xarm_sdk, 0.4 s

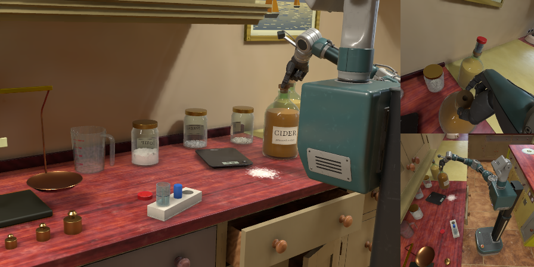R 604 -543 1208, 36 17 -92, 42 -91 -1, 27, tips 15 17 124, 15 74 125, 6 45 63, -10 43 56, -22 42 51. Base. Camera -439 976 1452, 68 -69 -24, -71 -71 3
arm.set_servo_cartesian([603.5, -543.4, 1207.9, -179.6, -23.4, 24.6])
arm.set_gripper_position(243)
arm.move_thumb(14.6, 17.2, 123.9)
arm.move_index(14.9, 74.4, 125.1)
arm.move_middle(6.3, 44.8, 62.6)
arm.move_ring(-10.0, 43.4, 55.7)
arm.move_little(-21.9, 41.9, 51.1)
base.move(0.0, 0.0, 0.0)

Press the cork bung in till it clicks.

arm.set_servo_cartesian([594.4, -527.5, 1219.8, -179.6, -23.5, 24.6])
arm.set_gripper_position(293)
arm.move_thumb(14.6, 13.5, 123.9)
arm.move_index(14.9, 79.4, 125.1)
arm.move_middle(6.3, 42.6, 70.9)
arm.move_ring(-10.0, 41.3, 60.9)
arm.move_little(-21.0, 39.4, 55.9)
